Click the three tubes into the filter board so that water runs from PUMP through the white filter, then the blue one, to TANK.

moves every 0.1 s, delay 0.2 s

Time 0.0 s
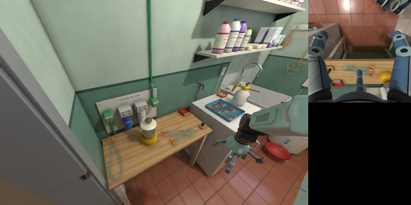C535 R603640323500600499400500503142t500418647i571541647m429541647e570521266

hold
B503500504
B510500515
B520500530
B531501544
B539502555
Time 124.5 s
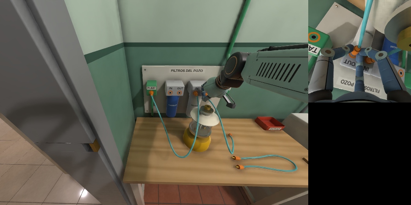C535 R568568365504576565400499507011t500477646i505504644m491505647e555513238

R500498502m500500499
hold
hold
hold
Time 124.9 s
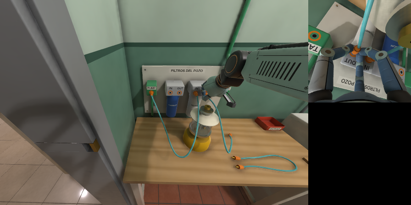C535 R568567365504576564400499507011t500477646i505504644m492505647e555513238

hold
Rm501500500
hold
hold
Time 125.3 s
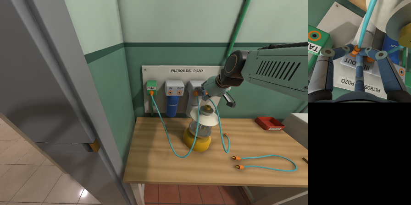C535 R568567365504577564400499507011t500477646i505504644m491505646e555513239

R501499503
R501499504
R500499504
R499500505
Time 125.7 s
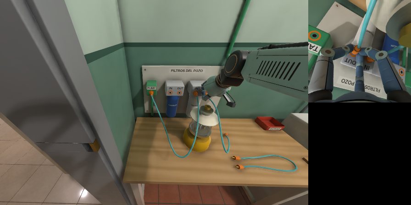C535 R568567365504577564400499507011t500477646i506504645m491505647e555513239

hold
R500500504
hold
hold
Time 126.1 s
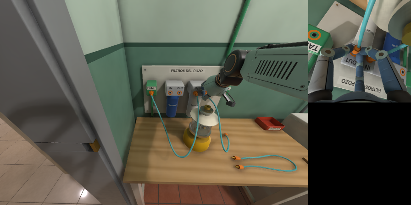C535 R568567366504577564400499507011t500477646i506503645m491505647e555514240

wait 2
R499500504
R498500506
hold
R500500505
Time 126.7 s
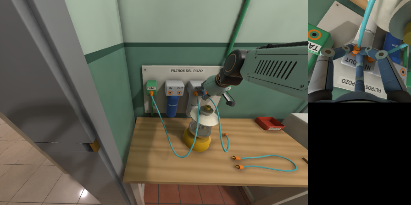C535 R568567366504577564400499507011t500477646i507503645m491505647e555514240

hold
hold
Rm499499501
Rm498499501
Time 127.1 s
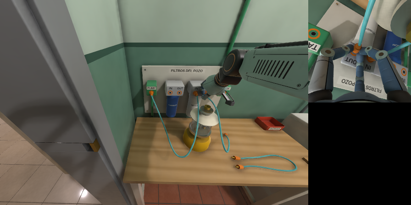C535 R568567367504577564400499507011t500477646i507503645m492505646e556514241

Rm497498501
R499499503m496498501
R499498502
Rm495499500
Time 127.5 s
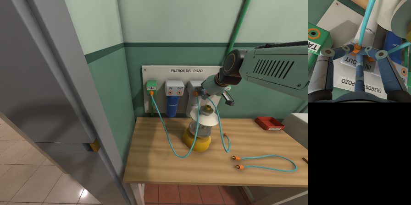C535 R568567367504577564400499507011t500477646i507503645m492505647e556514241

R500499504
hold
R500500505
hold
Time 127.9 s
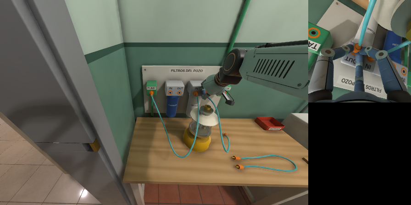C535 R568566367504577564400499507010t500477646i507503645m492503645e556514241

R499500505m499503502
Rm499504502
Rm499506503
Rm496508503
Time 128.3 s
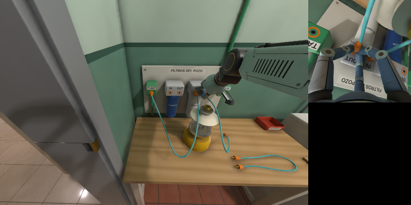C535 R568566368504576565400499507007t500479645i507502645m494502645e556514241

Rm493510504
Rm492509504
Rm491506504
Ri494493495m489503504
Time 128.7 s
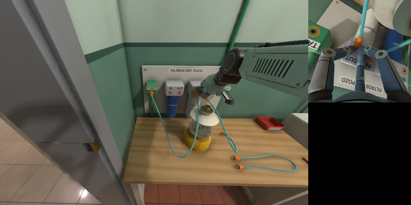C535 R568566368504576565400499507007t500481644i507501645m495506646e556514241

Rm487499503
Rt500504498i497496497m487498503
Rm487498503
Ri498497498m487498503
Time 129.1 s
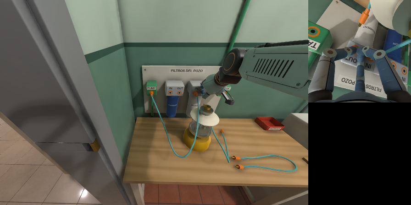C535 R568566368504576565400499507004t500484643i504496642m495506646e556514241

Rm487498503
Rm486498503
Rm486498504
hold
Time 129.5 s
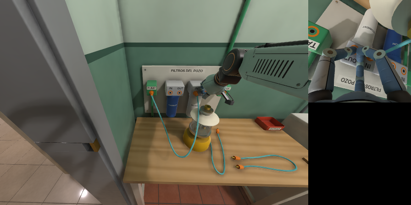C535 R568566368504576565400499507003t500485643i504496642m494505646e556514241

Rt500499502i503503501m488503502
R505494496t500489504i520515505m480510500
R511486486m477512500
R518483471i514513503m477511500
R524485459499502500500m491504500
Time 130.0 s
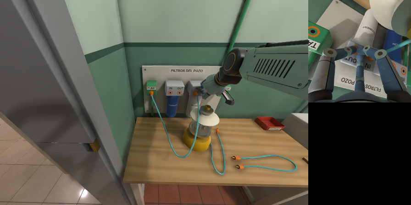C535 R568565366504576565400499506010t500482645i509500643m491507645e555514240

R530498455499503500500m501499501
R535515458498505499500m506497501
R537532469497506499500
R535545482497506499500
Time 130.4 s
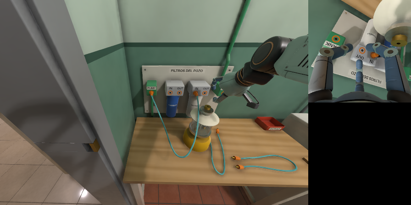C535 R578560351505576565400499509040t500474647i522513646m472516646e552511227

R531552496497506499500
R527555507497506499500
R521555516498505499500
R514555521498504499500
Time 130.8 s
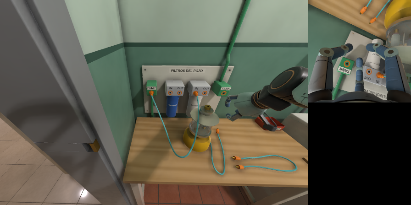C535 R593578343511578561401500517037t500474647i523513646m477513646e549512227

R507549521
R501543518500501499500
R497534514
R494526510
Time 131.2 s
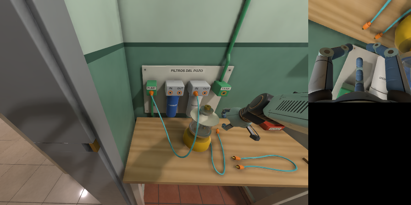C535 R600601350515580558403502522037t500474647i523513646m477513646e556514242

R495515505
R498506502
hold
hold
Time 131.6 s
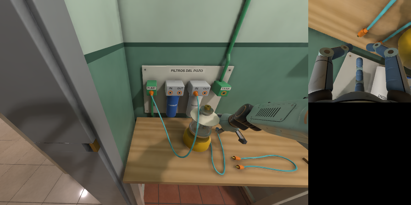C535 R598612355516580559403503523037t500474647i523513646m477513646e559517250

Rt500491500i496498501m504498501
hold
Ri496498501m504498501
Rt500497500i496498501m504498501
Ri495497501m504498501
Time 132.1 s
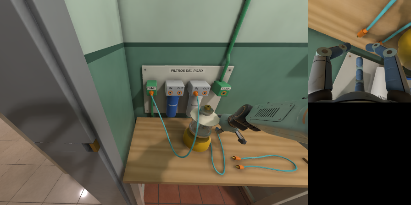C535 R598613355516579559403502523038t500467647i520512647m479512647e559517250

Ri494497500m504498501
Ri493496498m506497499
Ri492495498m507496499
Ri492495497m507496498
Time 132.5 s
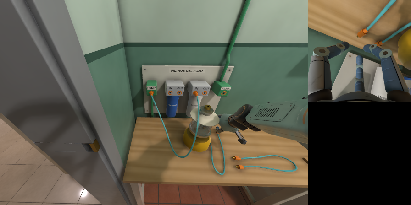C535 R598613355516579559403502523033t500464647i515509648m483510649e559517250

Ri493496497
hold
hold
R499512502500500501500
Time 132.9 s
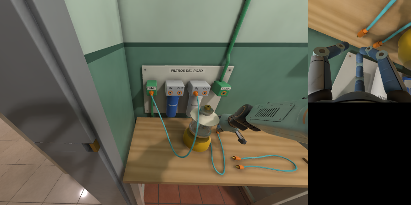C535 R598613355516579559403502523020t500464647i507504645m491506647e559517250

R499523503500499502500
R499527503
R500524502
R499519501
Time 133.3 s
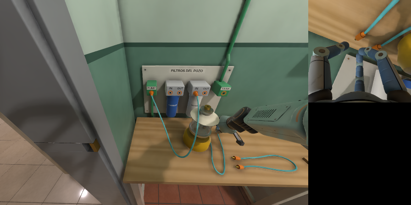C535 R598618356514580559403501522019t500464647i505503644m491505647e561518253

R500514500
R500507499
hold
hold
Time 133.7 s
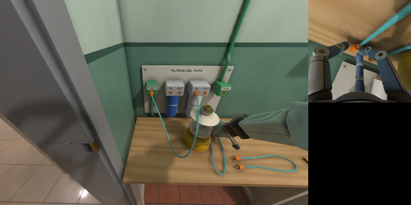C535 R598626356514580559402501522019t500464647i505503644m491505647e562520258

hold
hold
R500501502499500498500
R501501504499500497500
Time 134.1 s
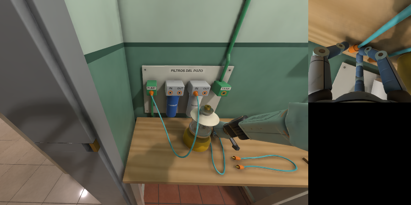C535 R598627356514580559402501522019t500464647i505503644m491505647e563521258

hold
R500500501500500499500
hold
hold
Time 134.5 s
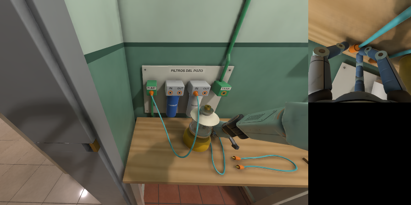C535 R598627357516580558402503522019t500464647i505503644m491505647e563521259

Rt500509501
Rt500506502
Rt500513498
Rt500516495
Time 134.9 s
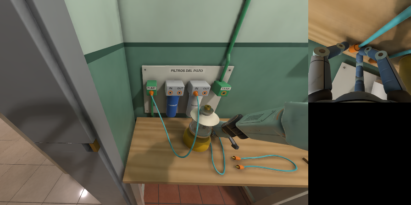C535 R598627357516580558402504522018t500466647i505503644m491505647e562521259

Rt500518493i498499500
Rt500518492i497495499
Rt500517491i496491497
Rt500516491i496488496
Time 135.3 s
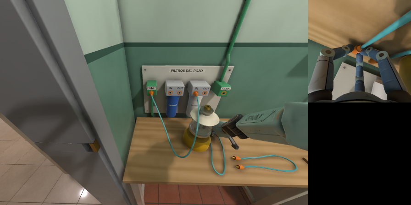C535 R598627357516580558403504522012t500478646i506507646m491505647e562521259

Rt500515493i497491497m502497499
Rt500514493m502496498
hold
hold
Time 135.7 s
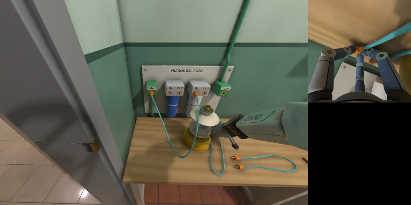C535 R598627357516580558403504522011t500482644i505509647m491507647e562521259

R511499501
R521498501500501500500
R525498501500505500500
R522498500500510500500m501497499
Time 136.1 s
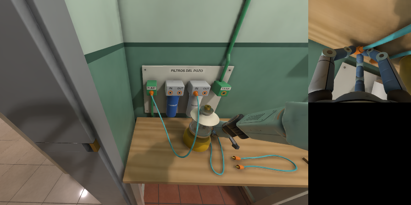C535 R600627357516580558403504522011t500482644i506510647m491506647e563521259

R517499499500511500500m501496499
R513499499500509500500m502494499
R511499498500508500500i496489496m502493499
R510500498500508500500m502491498
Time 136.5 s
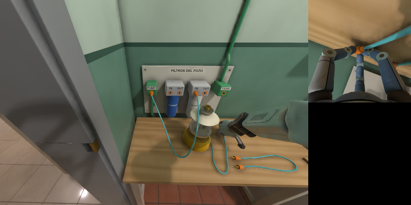C535 R609626357523580556406504533011t500483644i506510647m491507647e565522261

R509501499500509500500m503491497
R509501499500509500500
R510500498500509500500
R511500498500510500500
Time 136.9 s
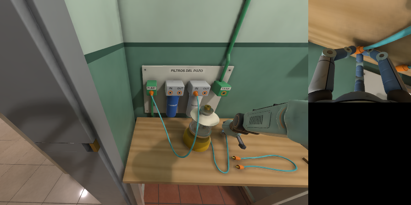C535 R614626356529580552410504544011t500483644i506510647m491506648e565523262

R511501497500510500500
R510502497500509500500
R509502497500508499500
R508502498500507499500
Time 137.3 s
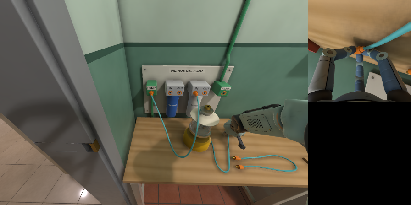C535 R618626355536580548418504556011t500483644i506510647m491506648e566523263

R505501499
hold
Rm501499498
Rm500499498
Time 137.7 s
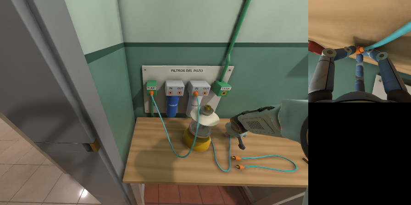C535 R622627354541580544423505564011t500483644i506510647m491505648e566524264

Rt500495500i503495500m499499499
Rt500494499m500497498
Rt500495498i502496500m501495498
Rt500494498m502498499
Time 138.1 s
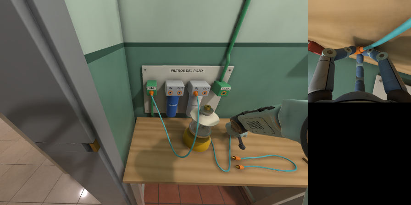C535 R622627354541580544423505564012t500482644i506510647m490507647e566524264

Rt500493498m501500501
Rt500492501m501502502
Rt500496502m500502501
Rt500499502i502498500
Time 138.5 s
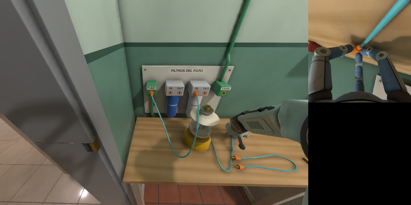C535 R622627354541580544423505564015t500473642i506507646m491503646e566524264

hold
Rt500501501i502497500
hold
Ri502498500
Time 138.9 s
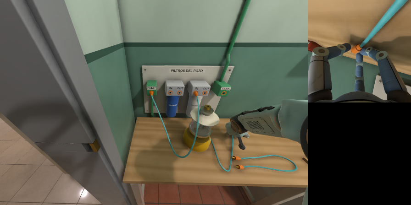C535 R622627354541580544423505564017t500469644i506506646m491505647e566524264

Ri502498500
Ri502498500
Ri502498500
Ri502498500
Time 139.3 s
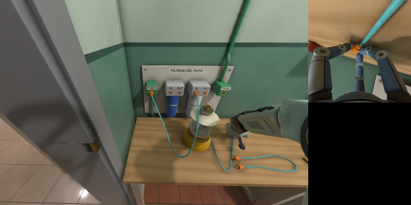C535 R622627354541580544423505564016t500470644i507503645m491505647e566524264

Ri502498500
Ri502498500
Ri502498500
Ri502498500
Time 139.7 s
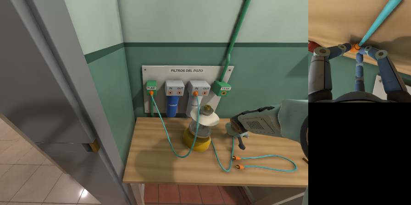C535 R622627354541580544423505564017t500470644i508501645m491505647e566524264

Rt500501500i502498500
Rt500502499i502498500
Rt500504498i502497500
Rt500505497
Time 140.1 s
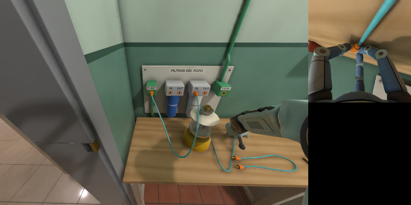C535 R622627354541580544423505564017t500470645i508500645m491505647e566524264

Rt500505497
hold
Rt500504499
R500501500t500503500i502496499
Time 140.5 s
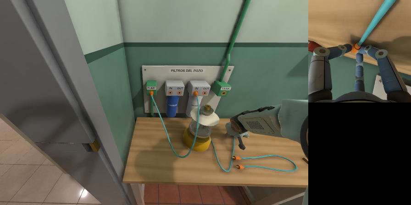C535 R622627354541580544423505564015t500472642i509500645m491505647e566524264

Rt500502501
R499501500501502501500t500501502
R497501499502504501500t500500502
R497501499502505500500
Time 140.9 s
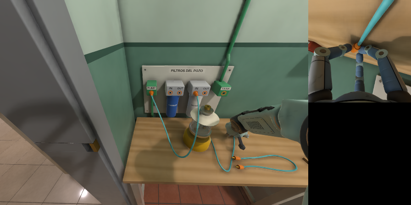C535 R622627354542580544423504564016t500471644i509500644m491505647e566524264

R498501499502505499500
R499501499t500500498
Rt500499497
Rt500498498i502497500
